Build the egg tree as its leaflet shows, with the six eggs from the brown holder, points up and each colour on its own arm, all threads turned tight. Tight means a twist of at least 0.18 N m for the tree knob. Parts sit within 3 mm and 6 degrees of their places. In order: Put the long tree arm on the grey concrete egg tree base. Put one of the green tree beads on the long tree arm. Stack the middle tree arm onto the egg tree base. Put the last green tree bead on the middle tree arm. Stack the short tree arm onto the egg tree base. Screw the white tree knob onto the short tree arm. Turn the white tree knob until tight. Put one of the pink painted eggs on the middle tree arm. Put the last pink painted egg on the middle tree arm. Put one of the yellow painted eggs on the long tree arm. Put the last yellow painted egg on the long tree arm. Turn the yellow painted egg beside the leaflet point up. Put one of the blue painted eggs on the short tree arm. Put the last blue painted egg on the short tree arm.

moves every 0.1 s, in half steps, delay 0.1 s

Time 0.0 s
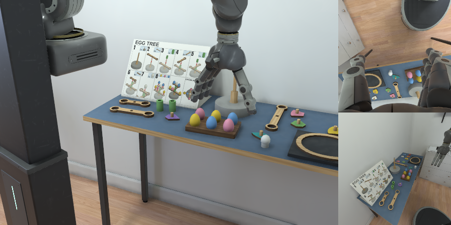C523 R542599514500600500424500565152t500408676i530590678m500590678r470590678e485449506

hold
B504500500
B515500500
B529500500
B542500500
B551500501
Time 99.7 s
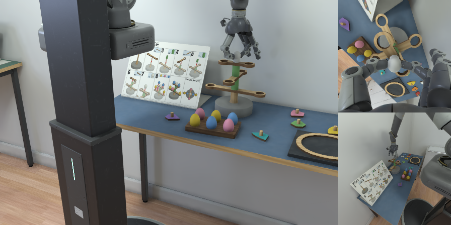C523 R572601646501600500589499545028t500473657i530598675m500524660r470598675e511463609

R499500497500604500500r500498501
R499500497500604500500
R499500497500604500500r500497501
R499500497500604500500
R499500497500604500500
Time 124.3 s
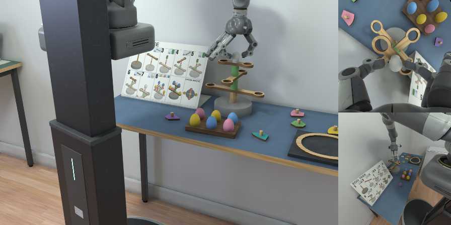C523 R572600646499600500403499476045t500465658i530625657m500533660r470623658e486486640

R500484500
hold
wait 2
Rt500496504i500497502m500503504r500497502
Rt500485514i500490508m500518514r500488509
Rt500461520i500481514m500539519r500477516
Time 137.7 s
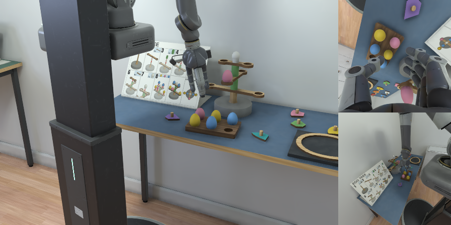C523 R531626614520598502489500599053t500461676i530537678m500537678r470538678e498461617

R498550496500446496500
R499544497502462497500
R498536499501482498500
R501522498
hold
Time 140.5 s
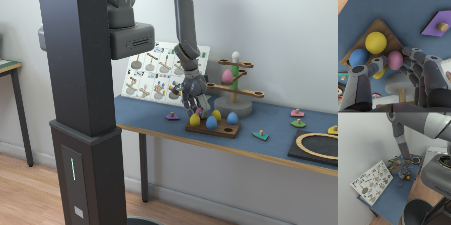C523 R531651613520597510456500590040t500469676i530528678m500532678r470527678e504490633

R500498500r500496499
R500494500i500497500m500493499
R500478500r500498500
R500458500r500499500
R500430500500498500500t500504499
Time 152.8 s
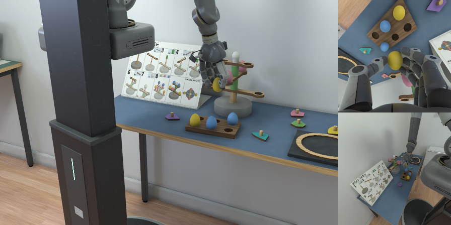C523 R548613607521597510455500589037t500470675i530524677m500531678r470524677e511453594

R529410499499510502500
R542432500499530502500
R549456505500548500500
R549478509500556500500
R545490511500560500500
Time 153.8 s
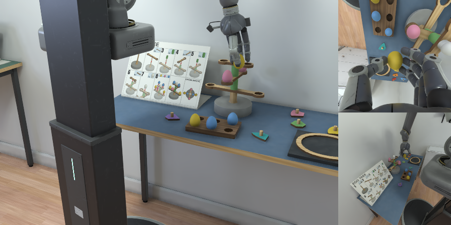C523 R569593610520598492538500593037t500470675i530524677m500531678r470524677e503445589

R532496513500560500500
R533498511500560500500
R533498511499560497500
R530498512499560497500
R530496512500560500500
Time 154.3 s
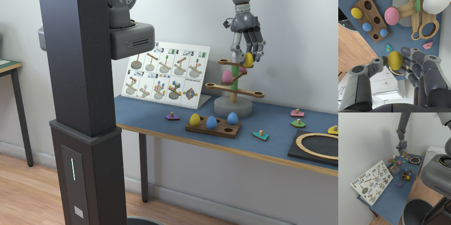C523 R578592612513597481583500556037t500470675i530524677m500531678r470524677e505452600

R532496513500560500500
R533498511500560500500
R531498510500560500500
R531498510501560498500
R532500513501560498500
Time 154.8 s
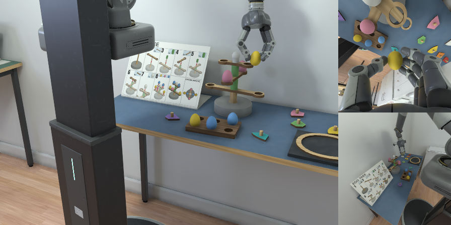C523 R586591616500597477600500501037t500470675i530524677m500531678r470524677e511462607

R532504513500560500500
R532506513500560500500
R531510515500560500500
R530514516501558498500
R529522518501558498500
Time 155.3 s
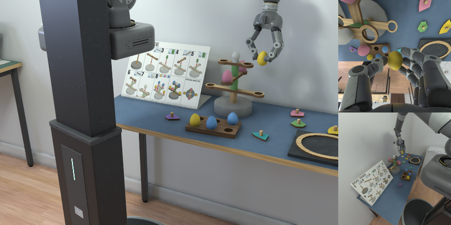C523 R595593620488597481584500446037t500470675i530524677m500531678r470524677e520475611

R526526519501560498500
R519534519502560501500
R514544518500560500500
R506560520501550498500
R495580527501528498500
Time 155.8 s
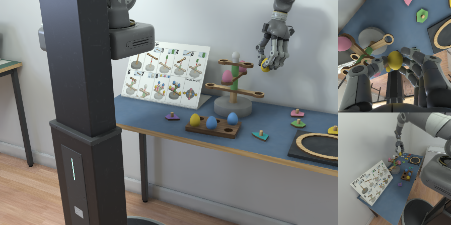C523 R600603625479597490541499409037t500470675i530524677m500531678r470524677e528489613

R486584527501512498500
R481576523
R484558514
R490540505
R496522502
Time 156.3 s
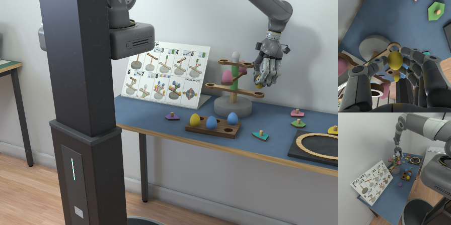C523 R596622631479597492533500405037t500470675i530524677m500531678r470524677e530502616

R500508500
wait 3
Rt500504499m500491498
hold
hold
R499512502497500498500
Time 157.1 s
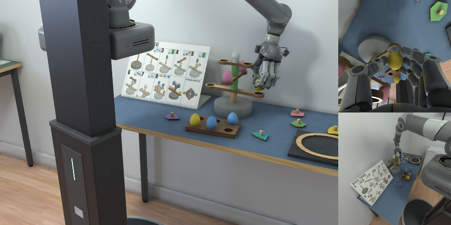C523 R596624631479598493533500406037t500470675i530524677m500530678r470524677e530503616

R498524503493500496500
R498524503
R499516502498500499500
R500512500
R500508500
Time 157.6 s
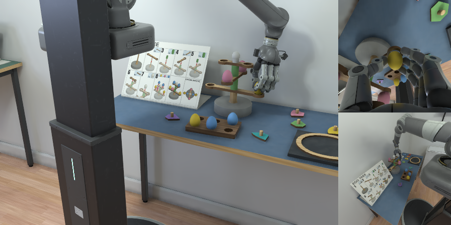C523 R596629631481598489533496406037t500470675i530524677m500530678r470524677e529507618

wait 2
Rt500503499m500493498
Rt500501500m500498500
Rt500499500i500501500m500501500r500501500
Rt500498500i500502500m500502500r500503500
Rt500496500i500504500m500503500r500504500
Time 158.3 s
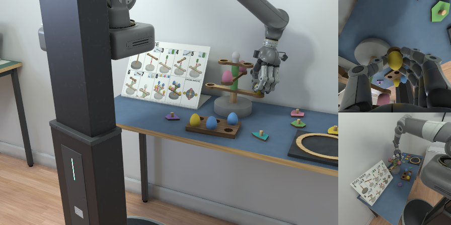C523 R596630631481598489533496406040t500469675i530524677m500532678r470524677e530508618

Rt500495500i500505500m500504500r500505500
Rt500493501i500511501m500507500r500510501
Rm500504500r500509501
Ri500507501r500507501
R500500500
R500490500i500502500r500502500
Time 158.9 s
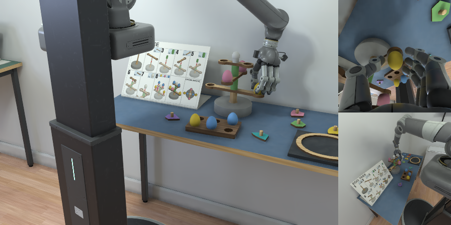C523 R596630631481598489533496406053t500462676i530535678m500538679r470535678e530508618

R500470500t500499500
R505444496
R511420490501504498500r500501500
R516406482500508496500
R514402471500510496500
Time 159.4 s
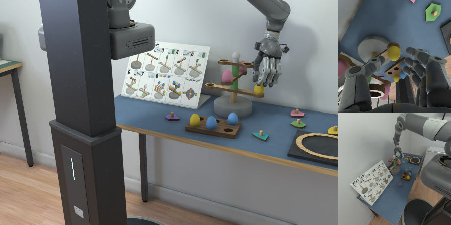C523 R597619631482598490531496405054t500461676i530537678m500538679r470537678e528500618

R497410460503514495500e471424489
R471424451504516493500e456412491
R443448448503516492500e445410494
R420478450501518491500e441418496
R410508456501518491500
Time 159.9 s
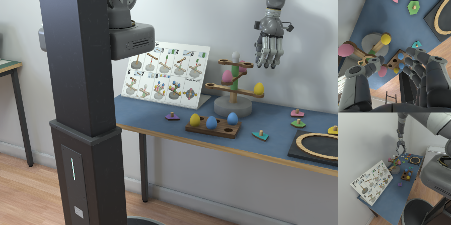C523 R593597619487599495519498402054t500461676i530537678m500538679r470537678e518476615

R408524459501520491500
R406530462500520493500
R406532465501520491500
R408536466501520491500
R407540468499520490500
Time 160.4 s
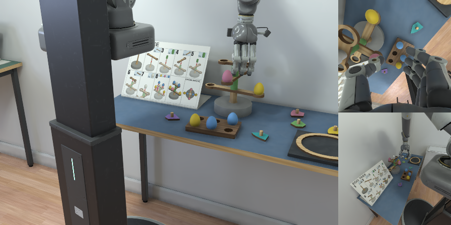C523 R567603609496600499499499400054t500461676i530537678m500538679r470537678e503461614

R408542471499520490500
R409546476499518490500
R423542480500516493500
R445534487499512494500
R459530493499508497500
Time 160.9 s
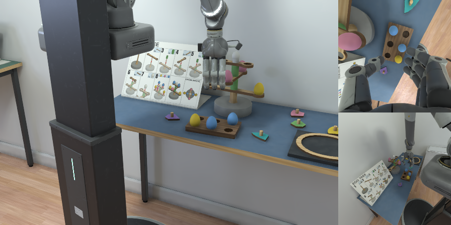C523 R543614601505600499481500402054t500461676i530537678m500538679r470537678e499456611

R463528496499506497500
R463526491499506497500
R467524489498506499500e565500434
R480520494500504500500e568506429
R487518501501504498500e557512443
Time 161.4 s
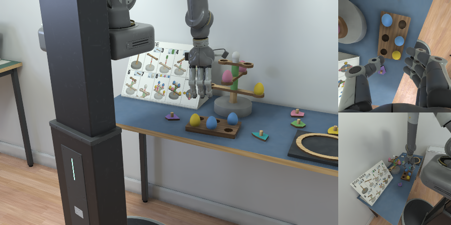C523 R533622599508600497475499403054t500461676i530537678m500538679r470537678e510456601

R489518503e544516459
R486518500501502498500e537518471
R484518499501504498500e533520478
R485520498e532522482
R485522498501504498500e534526483
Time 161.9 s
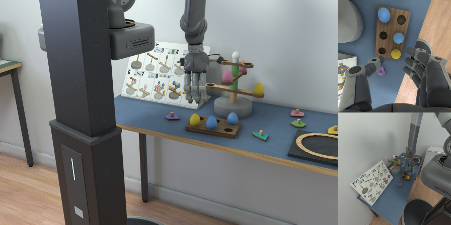C523 R529627599510599497472500404054t500461676i530537678m500538679r470537678e521460590

R483538497499504497500e547544482
R484552499499504497500e556562486
R490546501501504498500e546556491
R496530500
R498514499
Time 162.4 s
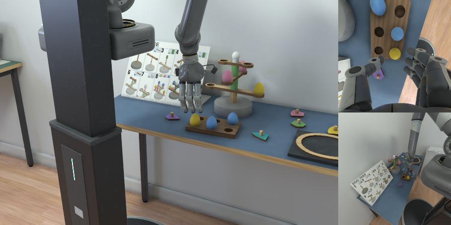C523 R525637599511599496468500405054t500461676i530537678m500538679r470537678e533472587

hold
hold
R500500500
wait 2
R500512500
R501528498
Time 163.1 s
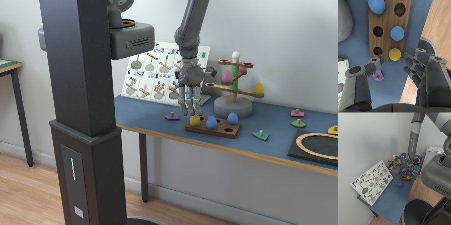C523 R525639599512599496468500405054t500461676i530537678m500538679r470537678e535475587

R501542498
R501550498
R501544498
R499532497
R498516499
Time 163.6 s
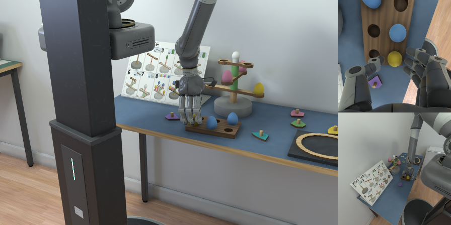C523 R525650598511599496468500405054t500461676i530537678m500538679r470537678e541487586

hold
R500500500
R500500500
Rt500505499i500496500m500495499r500496500
Ri500490500m500489499r500490500
Rt500505500m500495500r500490500
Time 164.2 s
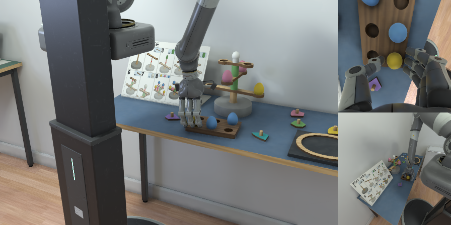C523 R525652598512599496468500405050t500463676i530536678m500536678r470536678e543489586

Rt500505500i500495500m500495500r500495500
Rt500504500i500497500m500501500r500500501
Rt500501500r500501500
Rt500502500i500499500m500499500r500498500
Rt500505499i500498500m500496500r500496499
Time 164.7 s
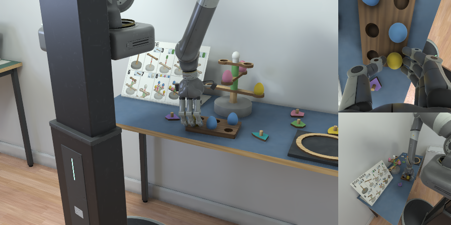C523 R525652598511599496468500405041t500467676i530527678m500532678r470530678e543489586

Rt500507498i500497499m500495499r500495499
R500498500
R500494500t500507498i500497499m500495499r500494499
R500480500m500494499
R502464504
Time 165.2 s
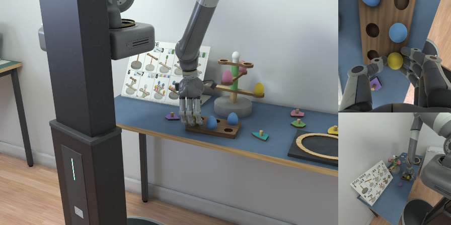C523 R525651598511599496468500405038t500470675i530524677m500531678r470525678e542489586

R508450524m500492498
R515444547500502500500i500499500
R520454562497504501500
R521466568497504501500
R521474565500504500500e427470572
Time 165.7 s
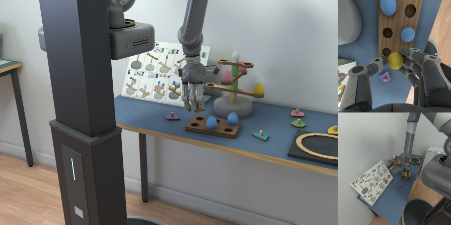C523 R529639609511599496466500406038t500470675i530523677m500531678r470524677e530474596

R518480551e442480556
R515484540500502500500e460488538
R514486537e489492507
R513488536500502500500e512498481
R517482548500504500500e526500466
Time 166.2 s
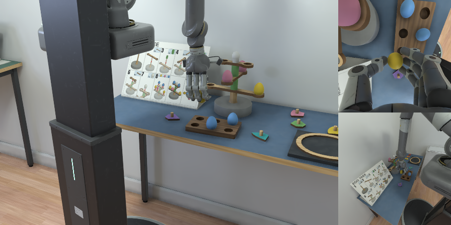C523 R533634622511599496464500407038t500470675i530523677m500531678r470523677e517468608

R523474569500506500500e532504464
R529470586500506500500e530508471
R530470592500506500500
R531472590500506500500
R529472589502506501500
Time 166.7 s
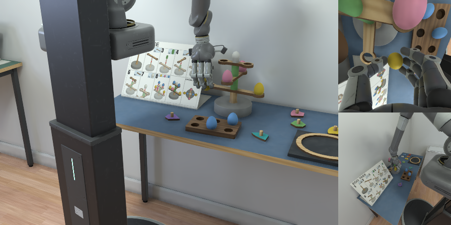C523 R541626643511599495459500409038t500470675i530523677m500531678r470523677e524470601

R526480582
R525486570501504498500
R517498548
R507512526
R501516506
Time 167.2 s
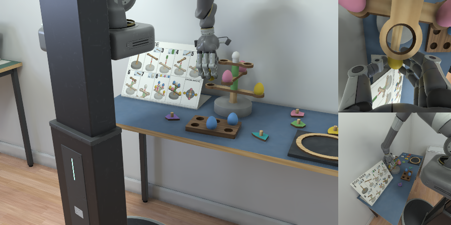C523 R547623661511599494456500410038t500470675i530523677m500531678r470523677e526476605

hold
hold
R500500500
hold
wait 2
R502512501490500501500
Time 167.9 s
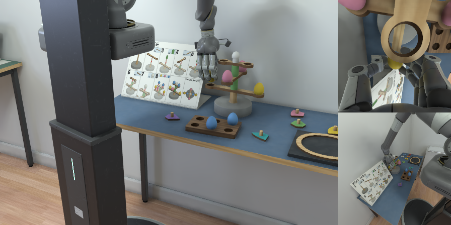C523 R547625661511599495456500410038t500470675i530523677m500531678r470523677e526478606

R505524503480500502500
R502526504
R501516503496500500500
R499508497
R499506497
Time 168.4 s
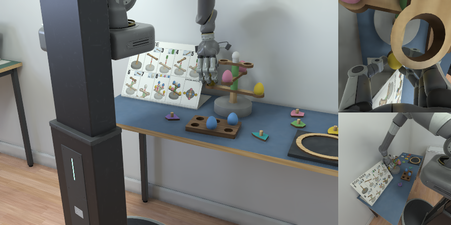C523 R548629662510598485456491410038t500470675i530523677m500531678r470523677e527485611

hold
hold
hold
R503502499
hold
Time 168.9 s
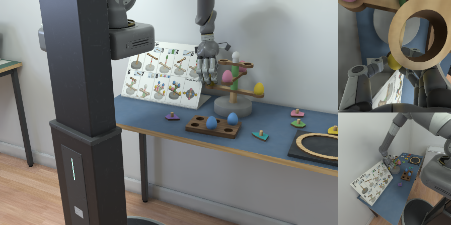C523 R547630662511598486456492410038t500470675i530523677m500531678r470523677e527485611

Rt500503500m500495499
Rt500501500m500499500
Rt500499500i500501500m500501500r500501500
Rt500497500i500503500m500503500r500503500
Rt500496500i500505500m500504500r500505500
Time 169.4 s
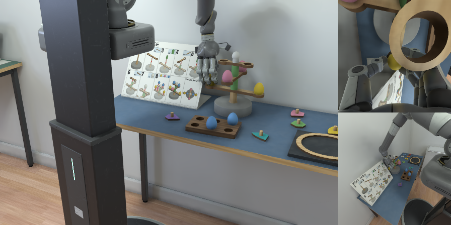C523 R548630662511598486456492410040t500469675i530523677m500532678r470524677e527485611

Rt500493500i500510500m500506500r500510500
Ri500511501m500504500r500511500
Rt500495500i500509501
Rt500502501i500499501m500496500r500498501
Rt500504501m500489500r500496501
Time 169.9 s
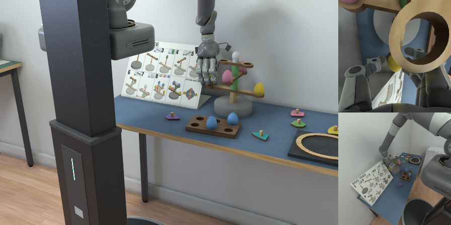C523 R548630662511598486456492411052t500462675i530534677m500538678r470535677e527486611

Rm500494499
Rt500505500i500495500m500494500r500495500
Rt500506500i500496500m500500499r500495500
Rt500503499i500499500m500497499r500499499
Rt500504498i500500499m500496499r500499499
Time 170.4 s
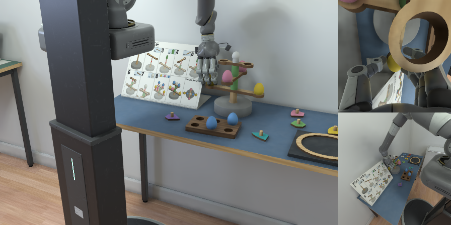C523 R548630662511598486456492411040t500468676i530529678m500531678r470529678e527486611

Rt500506498i500499499m500494499r500499499
hold
R498492499t500506499i500498500m500493499r500497500
R498484499i500498500m500492499
R500484500i500498500
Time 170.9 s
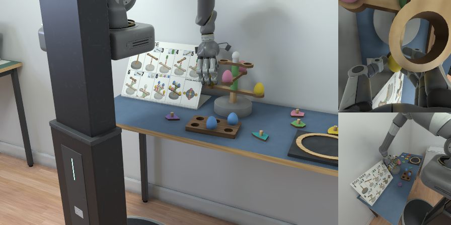C523 R548630662511598486456492410038t500470675i530527677m500532678r470527677e527485611

Rt500506499i500498500m500491498r500498500
hold
Rm500490498
hold
Rt500505499m500492498
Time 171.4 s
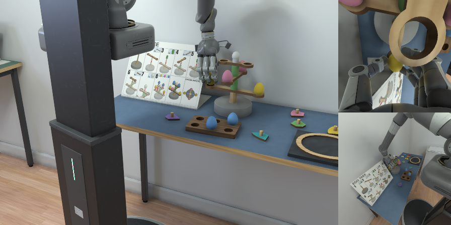C523 R548628662511598486456492411038t500470676i530525677m500531679r470524677e527484610

Rt500504499
Rr500501500
Rt500503499i500501500
R499502497504494500500
R499504497510490499500
R502504497515488498500t500505499
R499504497515486498500t500506499i500499500m500492498r500499500
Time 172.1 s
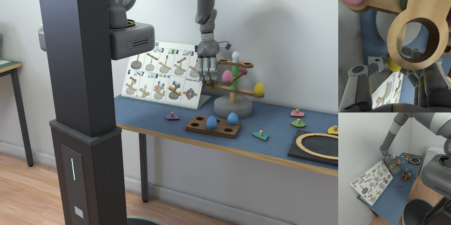C523 R548629661512599491461496408038t500469676i530526677m500531679r470525677e527483609

R499506497511490497500
R501508498
R500506500
R500504500t500504499m500493499
Ri500501500r500501500
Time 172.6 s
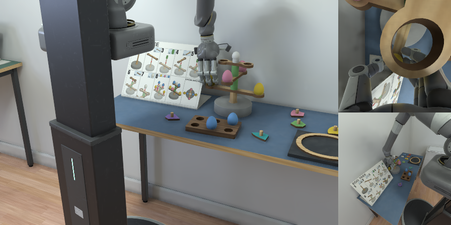C523 R548630661513599498466503406038t500470676i530525677m500531679r470524677e527481607

R500502500t500503499
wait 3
Rt500502499m500495499
Rt500501500m500499500
Rt500499500i500501500m500501500r500501500
Rt500498500i500503500m500503500r500503500
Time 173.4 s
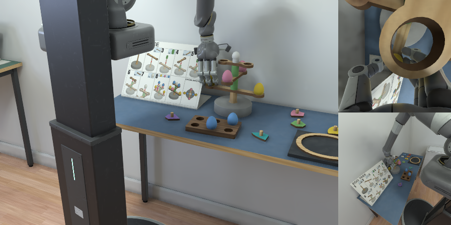C523 R548630661513599498466503406039t500469676i530526677m500532679r470525677e527481607

Rt500496500i500504500m500504500r500504500
Rt500494500i500506500m500505500r500507500
Rt500494500i500507500m500503499r500508500
Ri500506501m500501499
hold
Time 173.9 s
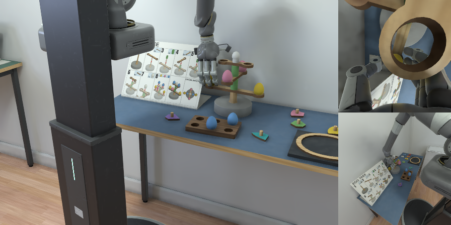C523 R548631661513599498466503406049t500464676i530532677m500537679r470532677e528481607

Rr500502501
Ri500501500
R500500500501504498500
R498498499500508496500
R496498500501518491500
